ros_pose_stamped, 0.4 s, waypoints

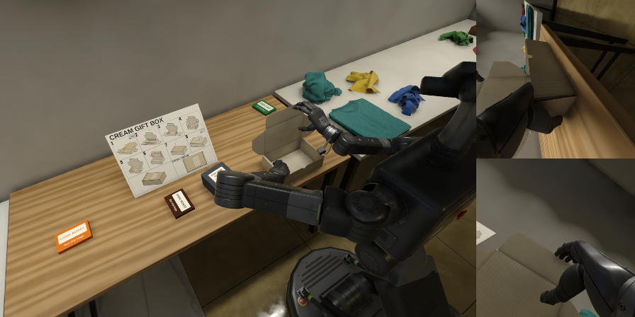R 525 -44 254, 89 13 -43, 43 4 90, 83, tips 15 -2 124, 21 96 125, 4 96 125, -13 96 122, -28 96 107. L 480 108 21, 67 4 -74, -5 100 1, 6, tips 13 -35 124, 21 -55 124, 4 -57 124, -12 -57 122, -28 -57 109. Base. Camera -121 620 943, 61 -34 -72, -52 -85 -4
right_pose: {position: {x: 0.5249, y: -0.0436, z: 0.2540}, orientation: {x: 0.560, y: 0.633, z: 0.407, w: 0.346}}
right_gripper: {position: 0.0829}
right_thumb: {thumb_x: 0.0151, thumb_y: -0.0022, thumb_z: 0.1243}
right_index: {index_x: 0.0207, index_y: 0.0960, index_z: 0.1251}
right_middle: {middle_x: 0.0043, middle_y: 0.0956, middle_z: 0.1253}
right_ring: {ring_x: -0.0129, ring_y: 0.0958, ring_z: 0.1217}
right_little: {little_x: -0.0277, little_y: 0.0959, little_z: 0.1066}
left_pose: {position: {x: 0.4799, y: 0.1076, z: 0.0213}, orientation: {x: -0.022, y: 0.933, z: 0.013, w: 0.358}}
left_gripper: {position: 0.0056}
left_thumb: {thumb_x: 0.0133, thumb_y: -0.0354, thumb_z: 0.1240}
left_index: {index_x: 0.0210, index_y: -0.0552, index_z: 0.1242}
left_middle: {middle_x: 0.0043, middle_y: -0.0569, middle_z: 0.1242}
left_ring: {ring_x: -0.0119, ring_y: -0.0571, ring_z: 0.1217}
left_little: {little_x: -0.0276, little_y: -0.0571, little_z: 0.1090}
base: {forward: 0.0000, left: 0.0000, turn_left: 0.000}

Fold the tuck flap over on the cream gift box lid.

right_pose: {position: {x: 0.5649, y: -0.0423, z: 0.2482}, orientation: {x: 0.515, y: 0.608, z: 0.459, w: 0.392}}
right_gripper: {position: 0.0835}
right_thumb: {thumb_x: 0.0150, thumb_y: -0.0021, thumb_z: 0.1243}
right_index: {index_x: 0.0205, index_y: 0.0956, index_z: 0.1251}
right_middle: {middle_x: 0.0043, middle_y: 0.0958, middle_z: 0.1253}
right_ring: {ring_x: -0.0129, ring_y: 0.0959, ring_z: 0.1217}
right_little: {little_x: -0.0278, little_y: 0.0970, little_z: 0.1065}
left_pose: {position: {x: 0.4797, y: 0.1094, z: 0.0113}, orientation: {x: -0.020, y: 0.930, z: 0.011, w: 0.366}}
left_gripper: {position: 0.0000}
left_thumb: {thumb_x: 0.0161, thumb_y: -0.0465, thumb_z: 0.1209}
left_index: {index_x: 0.0207, index_y: -0.0516, index_z: 0.1230}
left_middle: {middle_x: 0.0044, middle_y: -0.0564, middle_z: 0.1238}
left_ring: {ring_x: -0.0125, ring_y: -0.0557, ring_z: 0.1207}
left_little: {little_x: -0.0281, little_y: -0.0567, little_z: 0.1089}
base: {forward: 0.0000, left: 0.0001, turn_left: 0.000}
